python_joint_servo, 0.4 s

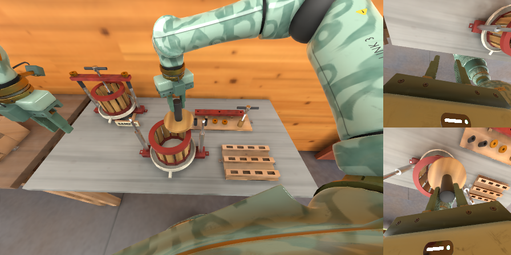R joints 118 22 -112 94 137 -91 83, 481 -88 1076, 0 0 -100, 17 -99 0, 31. L joints 112 51 -101 101 136 -110 60, 479 270 1094, -1 0 -100, -41 -91 0, 36. Torso joints 361. Base. Camera 130 -24 1391, 59 -20 -78, -32 -95 0
right.servo_j([2.062, 0.382, -1.957, 1.639, 2.391, -1.584, 1.441])
right.gripper.move(0.031)
left.servo_j([1.963, 0.892, -1.766, 1.757, 2.374, -1.914, 1.039])
left.gripper.move(0.036)
torso.move(0.361)
base.move(0.000, 0.000, 0.000)

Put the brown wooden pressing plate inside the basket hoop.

right.servo_j([2.049, 0.268, -1.949, 1.656, 2.368, -1.524, 1.540])
right.gripper.move(0.000)
